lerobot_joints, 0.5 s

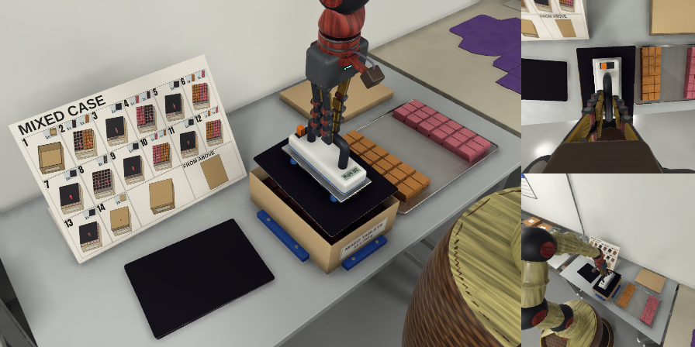R joints -9 -6 38 111 -10 33 18, 460 41 252, 8 -9 -99, -1 -100 9, 17. Torso joints 367. Base. Camera -6 545 778, 58 -43 -69, -60 -80 -1
{"j1.pos": -8.9, "j2.pos": -6.1, "j3.pos": 38.3, "j4.pos": 111.4, "j5.pos": -10.2, "j6.pos": 33.0, "j7.pos": 17.7, "grip.pos": 13, "t1.pos": 367.3, "forward.pos": 0.0, "left.pos": 0.0, "turn_left.pos": 0.0}

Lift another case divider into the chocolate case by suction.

{"j1.pos": -9.8, "j2.pos": -5.1, "j3.pos": 39.6, "j4.pos": 111.7, "j5.pos": -10.3, "j6.pos": 31.1, "j7.pos": 18.8, "grip.pos": 7, "t1.pos": 367.3, "forward.pos": 0.0, "left.pos": 0.0, "turn_left.pos": 0.0}
